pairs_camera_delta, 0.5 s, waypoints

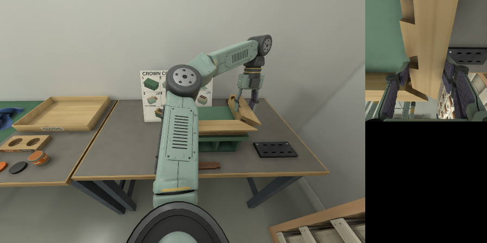R 284 -63 585, 0 90 44, 100 -1 2, 57. Base. Camera 1352, 0 -72 -69

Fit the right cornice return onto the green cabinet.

position x=-6 y=+8 z=+0 rotation rx=+0.0 ry=+0.3 rz=-0.4 grip=-10 | base forward=+0 left=+0 turn_left=+0.0
